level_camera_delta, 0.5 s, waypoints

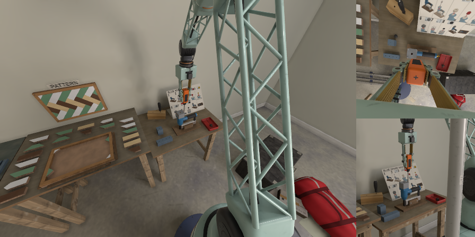R 51 488 805, 0 100 1, 90 0 45, 41. Base. Head -18 41. Camera 867, 0 66 75, 100 0 0

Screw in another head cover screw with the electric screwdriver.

R500508500499500500491 B500500500 E500500
